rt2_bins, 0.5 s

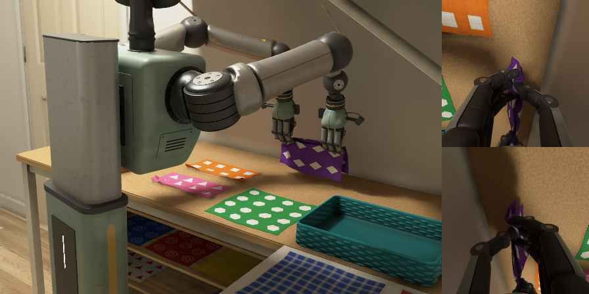R 716 -141 919, 23 4 -97, -96 -15 -23, 0, tips 0 -7 143, 23 4 144, 0 11 147, -23 5 145. L 682 39 920, 24 4 -97, 96 15 24, 0, tips 0 7 144, 23 -2 144, 0 -11 148, -23 -2 144. Base. Camera -648 -1022 1373, 66 69 -28, 73 -69 3

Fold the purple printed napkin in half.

0 128 128 128 128 128 128 255 128 128 128 128 128 128 128 128 128 128 128 128 128 128 128 128 128 128 255 128 128 128 128 128 128 128 128 128 128 128 128 128 128 128
